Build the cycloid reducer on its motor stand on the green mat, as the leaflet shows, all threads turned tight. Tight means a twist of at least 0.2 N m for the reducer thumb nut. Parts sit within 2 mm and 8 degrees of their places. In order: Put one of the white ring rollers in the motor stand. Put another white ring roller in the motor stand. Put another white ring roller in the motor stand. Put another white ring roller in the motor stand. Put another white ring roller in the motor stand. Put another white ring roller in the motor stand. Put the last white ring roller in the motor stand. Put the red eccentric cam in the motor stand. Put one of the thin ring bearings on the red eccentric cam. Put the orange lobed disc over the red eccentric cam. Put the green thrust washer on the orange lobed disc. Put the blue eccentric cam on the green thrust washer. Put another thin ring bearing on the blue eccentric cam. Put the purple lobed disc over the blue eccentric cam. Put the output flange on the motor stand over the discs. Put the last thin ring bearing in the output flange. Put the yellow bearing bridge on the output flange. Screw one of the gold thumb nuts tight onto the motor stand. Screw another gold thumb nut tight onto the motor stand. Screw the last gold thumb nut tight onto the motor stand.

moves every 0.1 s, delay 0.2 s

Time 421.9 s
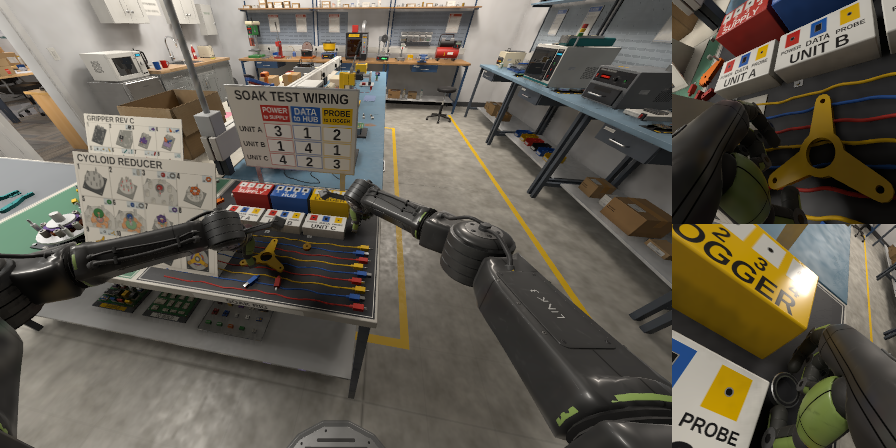C542 R518631396499600500524500597021t516523607i517573607m506543574r490540566l479539560e559572310 L442624352500600500535500406027t516482606i517424608m506456575r490460566l478461560e388566284 E500541

Rt500496500 L501499499
Ri501495500
Ri501495500
hold
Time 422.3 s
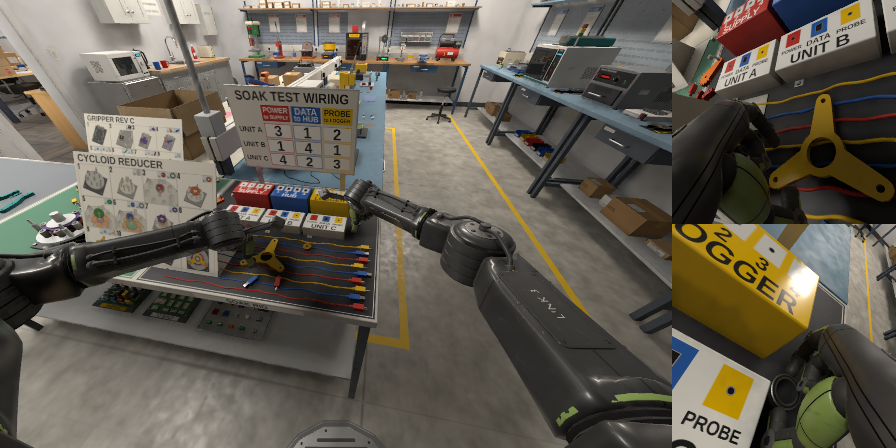C542 R518631396500600500524500597021t517520606i517568607m506543574r490540566l479539560e559572310 L442624352500600500535500406027t516482606i517424608m506456575r490460566l478461560e388566284 E500541

Rt500501500i499500500
Rt500504499i500499499m500500498r500500498l500500498
Rt500505499i500498499m500500497r500500497
Ri500496499m500500497l501500497
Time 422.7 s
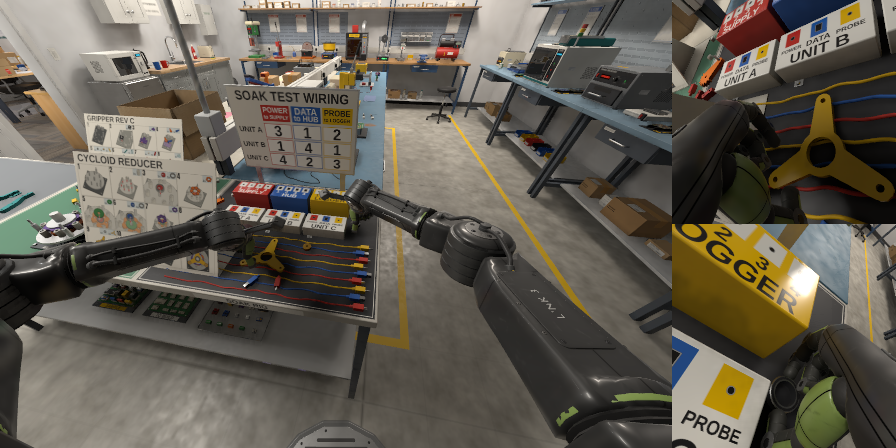C542 R518631396499600500524500597020t516519607i518564607m506543574r490540566l479539560e559572310 L442624352500600500535500406027t516482606i517424608m506456575r490460566l478461560e388566285 E500541

Rm500500497r500500497l501501497 L501500500
Ri501496499m500500497r500500497 L501509504
Rm500500497r500500497l500500498 L501518508e506506505
Rm500500497r500500497l500500498 L501519507e505506504
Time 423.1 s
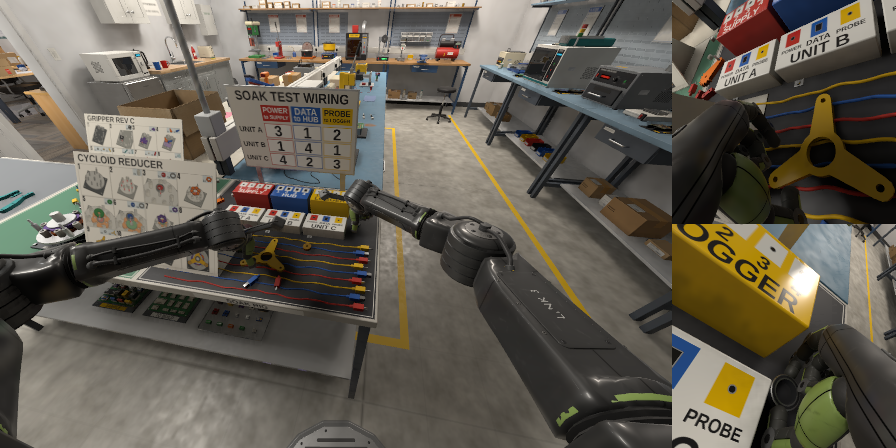C542 R518631396500600500524500597018t517522607i517565607m506544571r490540563l479539557e559572310 L442624352500600500535500406027t516482606i517424608m506456575r490460566l478461560e388566285 E500541

L501515503e503506502
Rm500500497r500501498l500501498 L501509500
hold
hold
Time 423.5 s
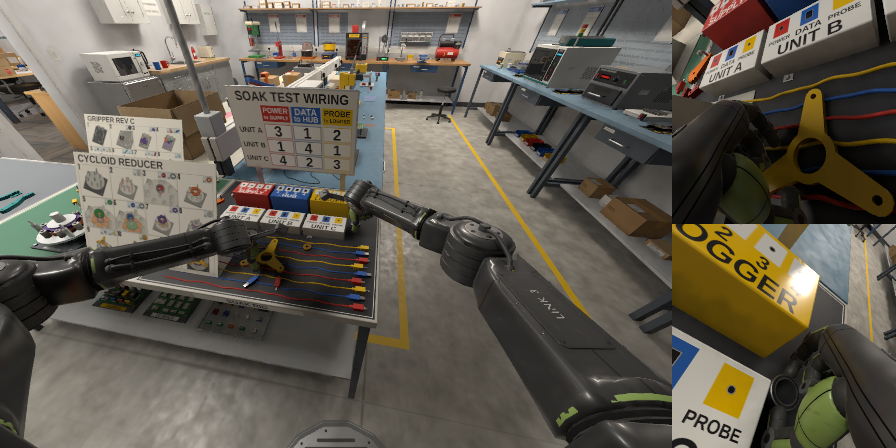C542 R518631396500600500524500597018t517522607i518565607m506544567r490540560l479540554e559572310 L442632355500600500534500406027t516482606i517424608m506456575r490460566l478461560e390569286 E500541

Rm500501499r499501499l500501499
L501499499
hold
L501500499
L501500499
hold
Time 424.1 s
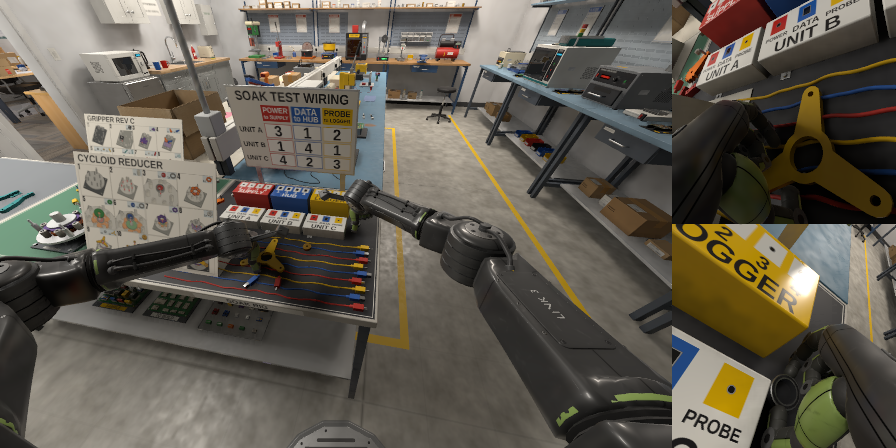C542 R518631396500600500524500597018t517522607i518566607m506545565r490541558l478541552e559572310 L442633355500600500535500406027t516482606i517424608m506456575r490460566l478461560e390570286 E500541

hold
Lt500496500i500505500
hold
Li500505500
Lt501498500i501505500
Li501505500
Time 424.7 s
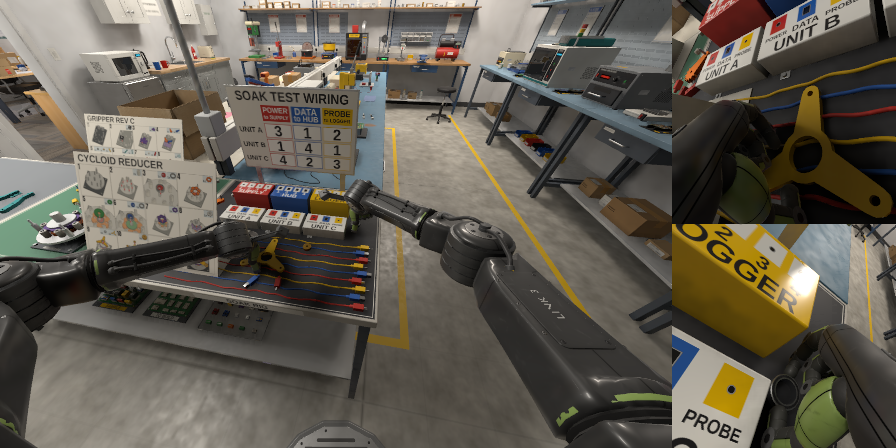C542 R518631396500600500524500597018t517522607i518566607m506545565r490541558l478542552e559572310 L442633355500600500535500406022t516479606i517428608m506456575r490460566l478461560e390570286 E500541

Lt500502500i500505500
Lt499504500i500505500
Li500505500
Lt500502500i501505500
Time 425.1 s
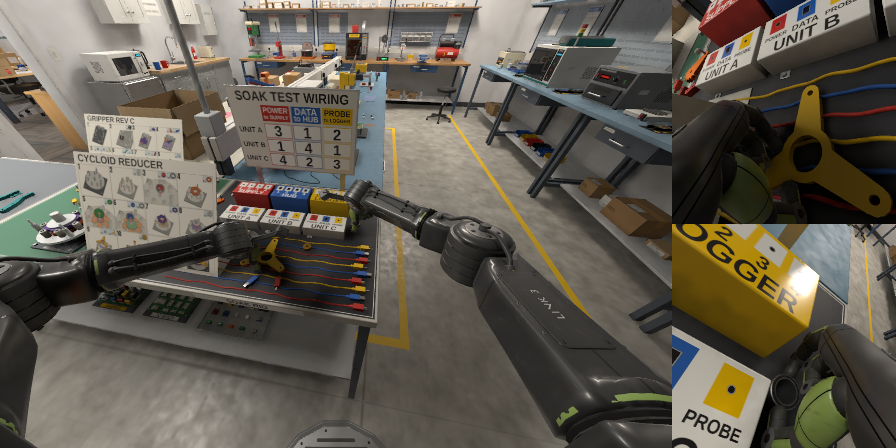C542 R518631396500600500524500597018t517522607i518566607m506545565r490541558l478542552e559572310 L442633355500600500535500406018t517477606i517433608m506456575r490460566l478461560e390570286 E500541

Li500505500
Li500505500
Li500501500
Lt500493499i501505497m500500498r500500498l501500499
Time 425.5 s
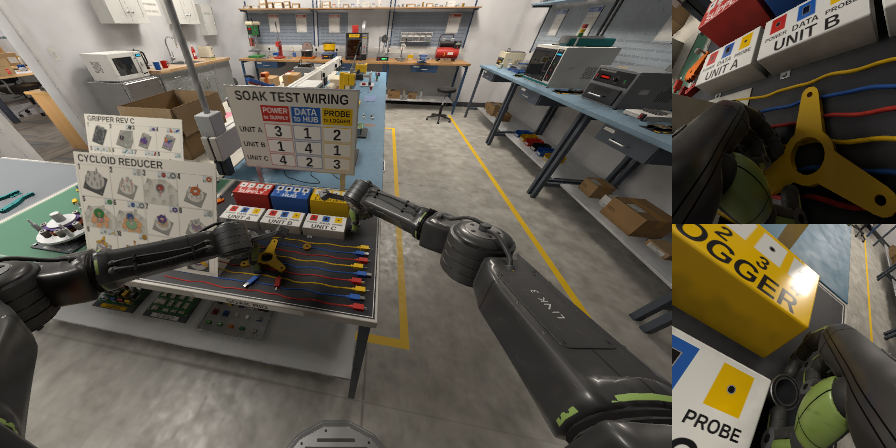C542 R518631396500600500524500597018t517522607i518566607m506545565r490541558l478542552e559572310 L442633355500600500535500406019t516481606i518439608m506456575r490460566l478461560e390570286 E500541

Lt501486497i502510494m500500497r500500497l501500497
Lt501482495i503515491m500500497
Li503516490m500500497r500500497l501500497
Lt502484493i504520488m500500497r500500497l501500497
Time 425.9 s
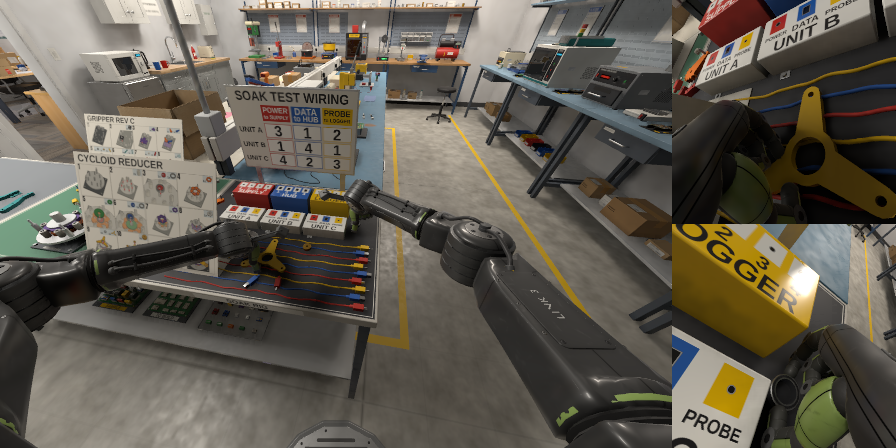C542 R518631396500600500524500597018t517522607i518566607m506545565r490541558l478542552e559572310 L442633355500600500535500406015t517478607i518439608m506456573r490460565l479461559e390570286 E500541

Lt501485493i502520488m500500497
Lm500500497r500500497l500500498
Lm500500497r500500497l500500498
hold
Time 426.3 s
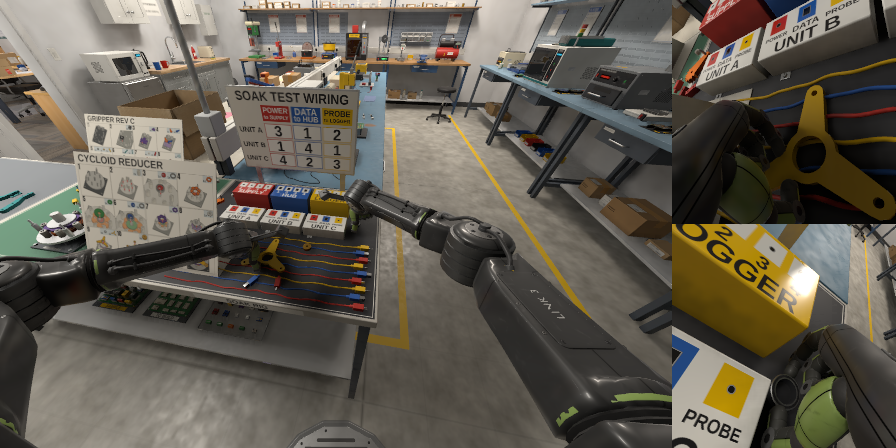C542 R518631396500600500524500597018t517522607i518566607m506545565r490541558l478542552e559572310 L442633355500600500535500406014t517475608i518438609m506456569r490460561l479461555e390570286 E500541

Lm500500497r500499497l500499498
hold
R501499498
R501497498 L501498499m500499498r499499499l500499499
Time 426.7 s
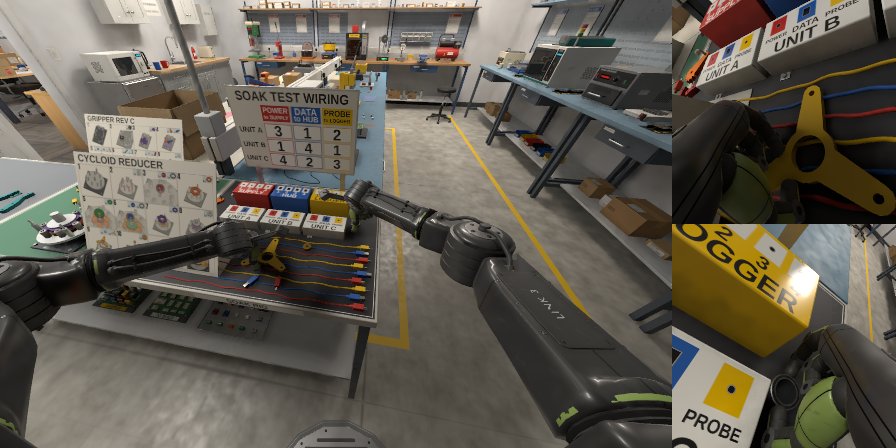C542 R518631396500600500524500597018t517522607i518566607m506545565r490541558l478542552e559572310 L442633355500600500534500406013t516475608i518438609m506456565r491460558l479460553e390570286 E500541

R502495499 L501496499
R502493499 L501493499
R501490498 L502490499r500498499l500499499
R501487498 L502487498
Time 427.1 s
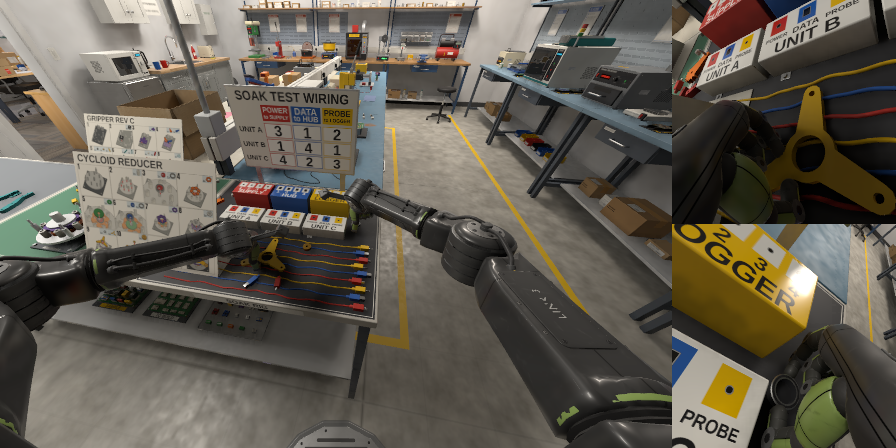C542 R519630396500600500524500597018t517522607i518566608m506545565r490541558l478542552e559572310 L442632354500600500535500406014t517475608i518437609m506455563r490459557l478459552e390569286 E500541

R502485498 L502485498
R502483496 L503483499
R501480495 L503480499
R501477494 L503477499t501484491i504521488
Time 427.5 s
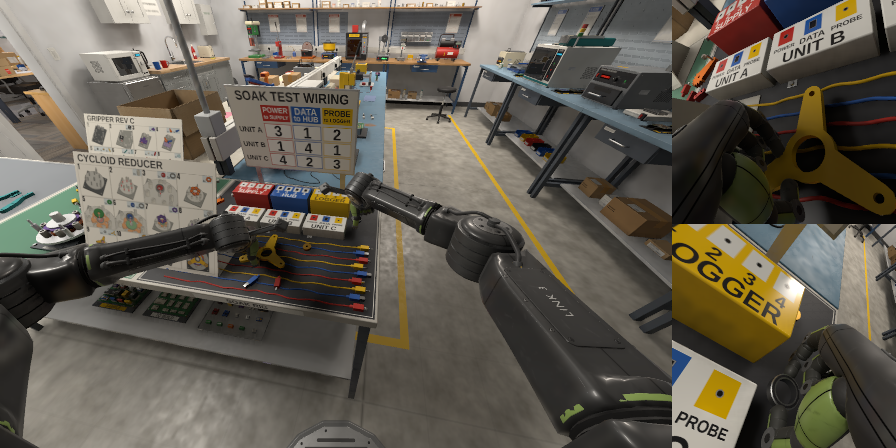C542 R519625396500600500524500597018t517522607i518566608m506545565r490541558l478542552e561570310 L442627354500600500535500406013t517474608i518439609m506455563r490457556l478458551e390568286 E500541

R502481494 L502481498
L502490498
hold
hold
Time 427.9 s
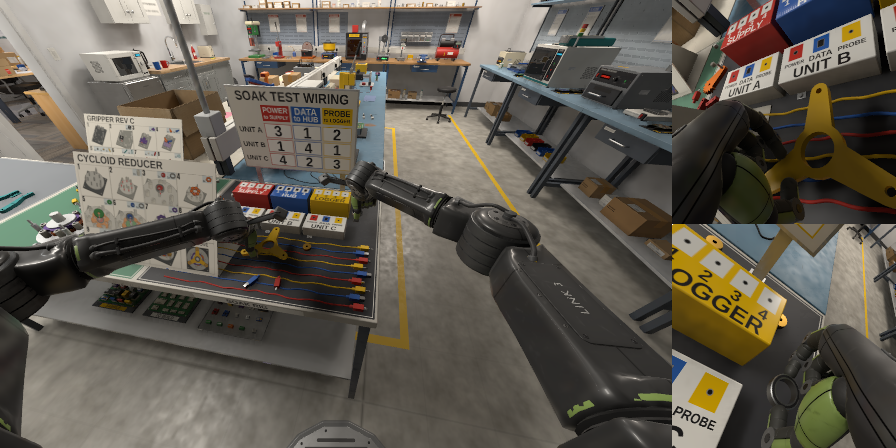C542 R519617394500600500524500597018t517522607i518566608m506545565r490541558l478542552e564566311 L443619354500600500535500406012t517474608i518439610m506455563r490457556l478458551e389565286 E500541

R500499499
hold
R501497497 L501497498
R501490491500499500500 L500492493i504522485
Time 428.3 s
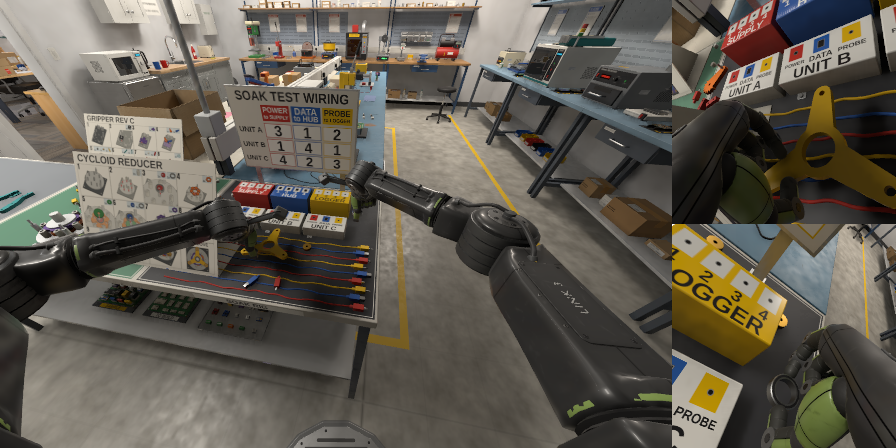C542 R519618394500600500524500597018t517522607i518566608m506545565r490541558l478542552e564566311 L443619354500600500535500406012t517473608i518438611m506455563r490457556l478458551e389565286 E500541

R500481483500498500500 L499486488501501500500e492492493
R498472475500497500500 L498482483e492491492
R497467469500497500500 L498479481500501500500e491491491
R496469464500497500500e521484496 L497479480e492491491
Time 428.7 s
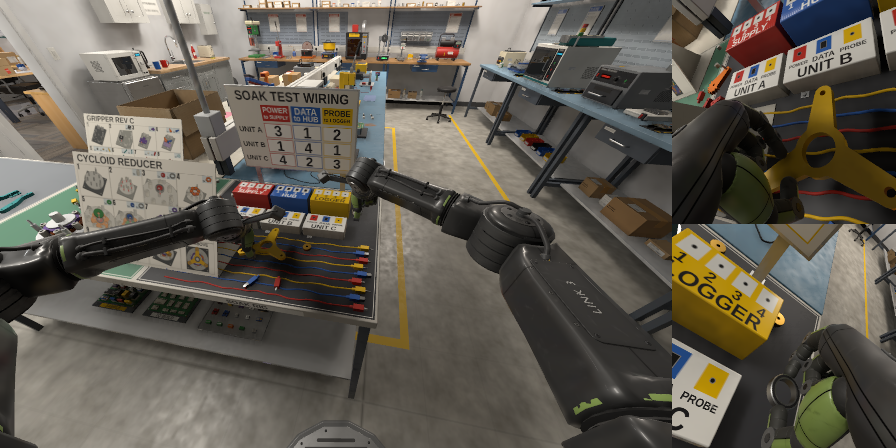C542 R518612389500600500522500598018t517522607i518566608m506545565r490541558l478542552e568564310 L443616351500600501534501406012t517473608i518438611m506455563r490457556l478458551e388563285 E500541

R495473462500496500500e519485496 L495480481500502500500
R493478459500495500500e517489496 L493482482500503500500
R492483456499495500500 L489484482499502500500
R492486455499495500500 L486485482499502500500
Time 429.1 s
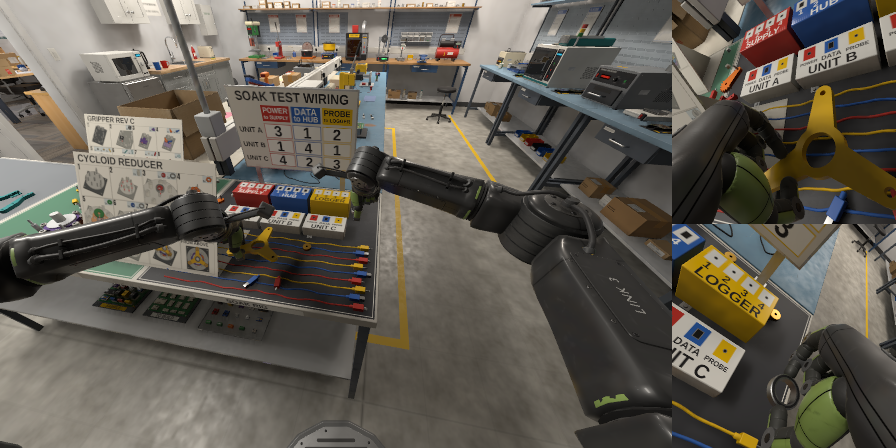C542 R516600374500600501516499599018t517522607i518566608m506545565r490541558l478542552e578557309 L441607343500600501531501405012t517473608i518438611m506455563r490457556l478458551e383559280 E500541

R492490454499495500500 L484486482500503500500
R491492454499495500500 L483488483500504500500
R491492453499495500500e505494498 L481490483500503500500
R491493453499495500500e503494499 L480491484500503500500
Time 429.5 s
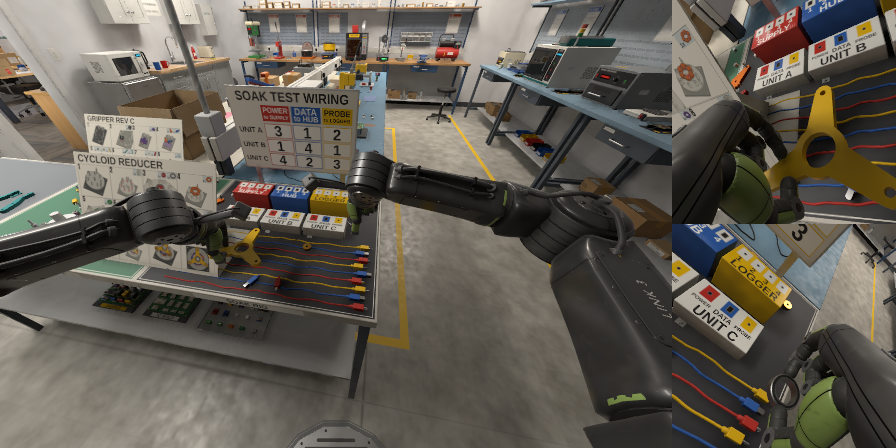C542 R512595354500600501509499600018t517522607i518566608m506545565r490541558l478542552e584555307 L434601335500600501528501404012t517473608i518438611m506455563r490457556l478458551e377557271 E500541

R491493454499495500500e500494500 L480491486500504500500
R491493456499495500500 L482492488500503500500
R492494460499495500500 L486495490499502500500
R494494468499496500500 L493496494
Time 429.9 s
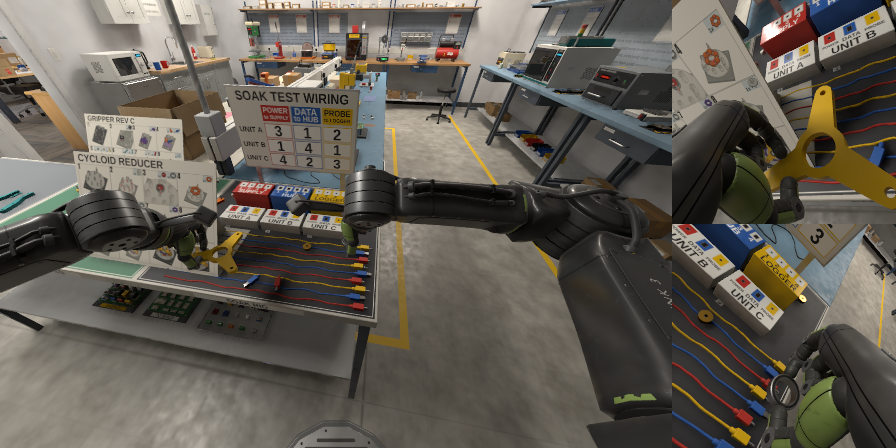C542 R508592334500600501502499600018t517522607i518566608m506545565r490541558l478542552e585552306 L425597329500600501523501403012t517473608i518438611m506455563r490457556l478458551e372556258 E500541

R496496477499497500500e494490501 Lt501486492i504522484
R498498487
R500499495
hold
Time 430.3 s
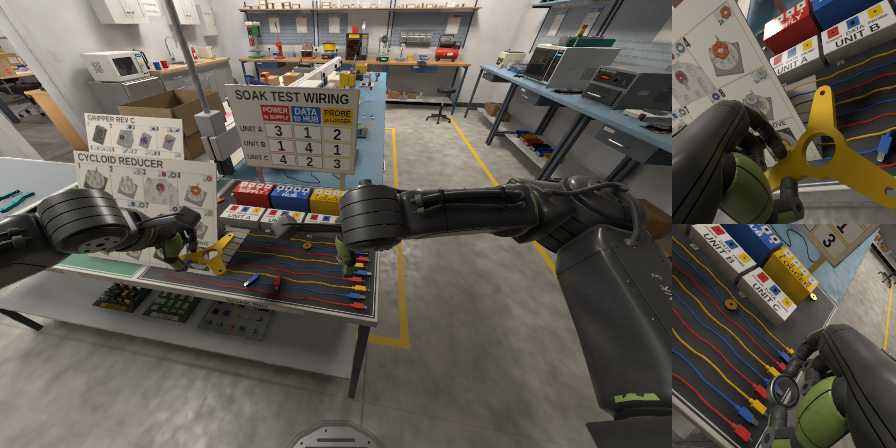C542 R506590322500600500496500600018t517522607i518566608m506545565r490541558l478542552e583550307 L422596327501600500521500402012t517473608i518438611m506455563r490457556l478458551e370556253 E500541

hold
B500501500
B501504500
L500499499501500500500 B501509500
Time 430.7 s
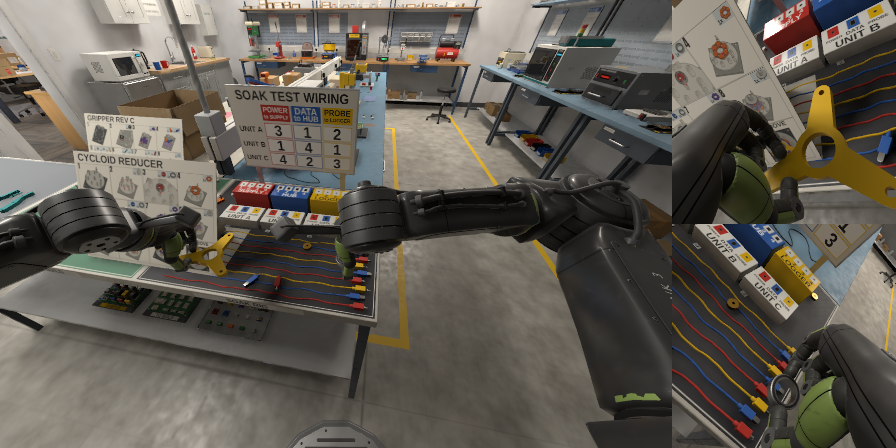C542 R506590322500600500496500600018t517522607i518566608m506545565r490541558l478542552e583549307 L422596327500600500521500402012t517473608i518438611m506455563r490457556l478458551e370556253 E500541

B502513500
B503518500
B504522500
B504527500
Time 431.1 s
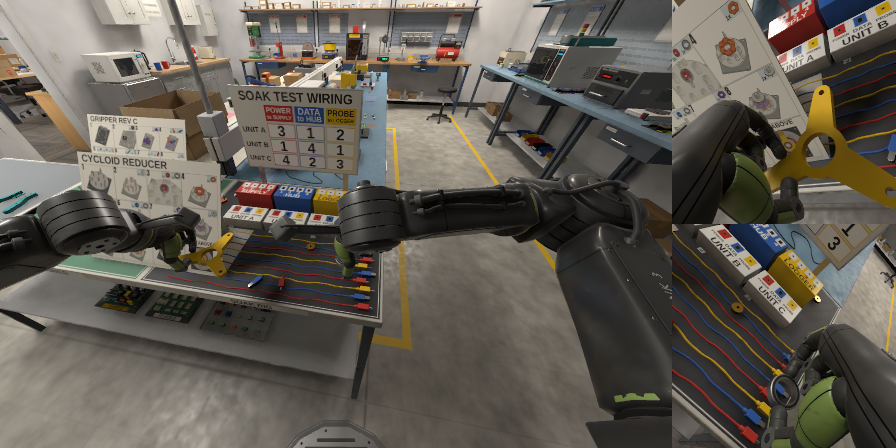C542 R505590322500600500496500600018t517522607i518566608m506545565r490541558l478542552e583549307 L422596327500600500521500402012t517473608i518438611m506455563r490457556l478458551e370556252 E500541

L500499499 B505530500
B506534499
B506538499
B506542500
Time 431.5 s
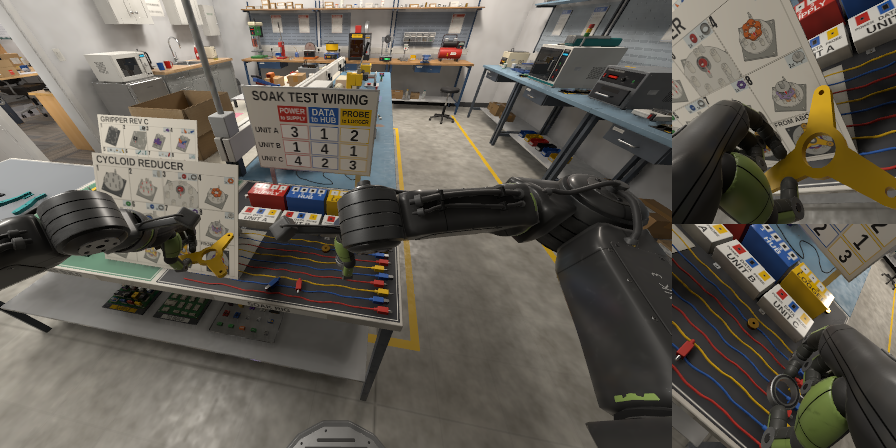C542 R505590322500600500496500600018t517522607i518566608m506545565r490541558l478542552e584549307 L422596327500600500521500402012t517473608i518438611m506455563r490457556l478458551e371556252 E500541

B507546500
B508549500
B509551500
B509553500
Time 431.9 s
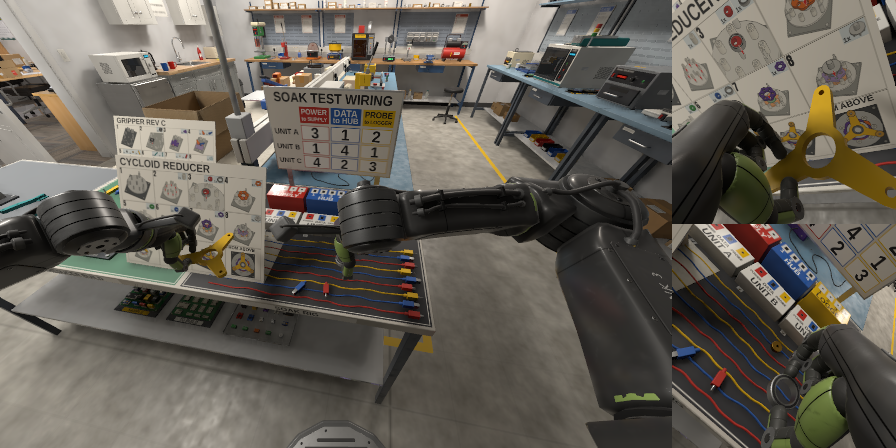C542 R505590322500600500496500600018t517522607i518566608m506545565r490541558l478542552e585549307 L422596327500600500521500402012t517473608i518438611m506455563r490457556l478458551e372556252 E500541

B509556499
B509558499
B510559500
B510561500
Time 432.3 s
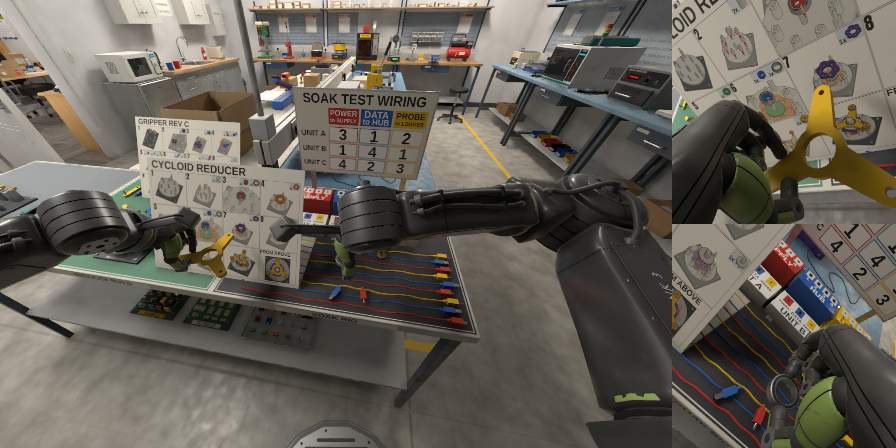C542 R505590322500600500496500600018t517522607i518566608m506545565r490541558l478542552e586549307 L422597327500600500521500402012t517473608i518438611m506455563r490457556l478458551e373556252 E500541

B510563500
B510563499
B510564499
B510563500
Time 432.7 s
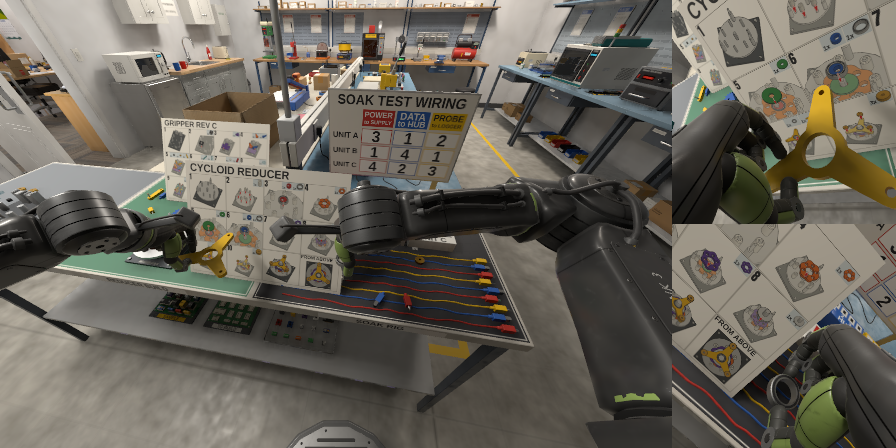C542 R505590322500600500496500600018t517522607i518566608m506545565r490541558l478542552e586549307 L422597327500600500521500402012t517473608i518438611m506455563r490457556l478458551e373556252 E500541

B511564500
B511564500
B510563499
B510561499
